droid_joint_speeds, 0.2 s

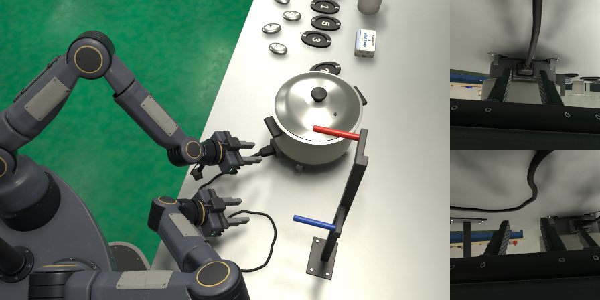R joints 30 63 43 129 31 -81 123, 504 -175 853, 80 -19 -57, 23 97 0, 45. L joints -13 66 18 92 45 -43 120, 628 -57 863, 80 -15 -57, 19 98 0, 39. Torso joints 504. Base. Camera 248 -612 1993, 24 46 -85, 84 -54 -5

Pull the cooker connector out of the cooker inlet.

[0.08, 0.12, -0.14, -0.39, -0.19, 0.34, -0.11, 0.74, 0.04, 0.22, -0.05, -0.37, -0.03, 0.20, -0.12, 0.68, 0.000, 0.000, 0.000, 0.00]
